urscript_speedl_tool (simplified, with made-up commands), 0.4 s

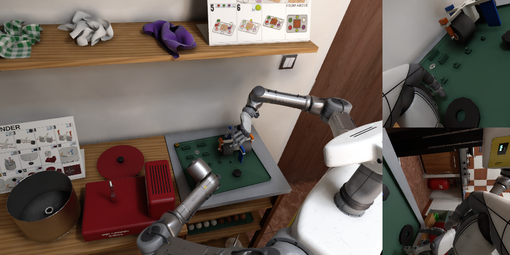R 247 896 901, -72 67 -16, 19 -4 -98, 31, tips 13 18 134, 16 84 135, 7 47 80, -11 43 71. L 115 1054 791, 0 100 0, -6 0 -100, 53, tips 11 -3 133, 16 -99 136, 7 -47 80, -11 -43 71. Base. Camera 1915, 5 67 74, 100 -7 0

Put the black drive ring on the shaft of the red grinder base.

right: speedl(in_tool([0.000, 0.000, 0.000, 0.00, 0.00, 0.00]), a=5)
right: rq_move(179)
right: set_thumb([0.000, 0.000, 0.000])
right: set_index([0.000, 0.000, 0.000])
right: set_middle([0.000, 0.000, 0.000])
right: set_ring([0.000, 0.000, 0.000])
left: speedl(in_tool([0.005, 0.006, 0.016, -0.01, 0.00, -0.40]), a=5)
left: rq_move(123)
left: set_thumb([0.000, 0.000, 0.000])
left: set_index([0.000, 0.000, 0.000])
left: set_middle([0.000, 0.000, 0.000])
left: set_ring([0.000, 0.000, 0.000])
set_base([0.000, 0.000, 0.000])
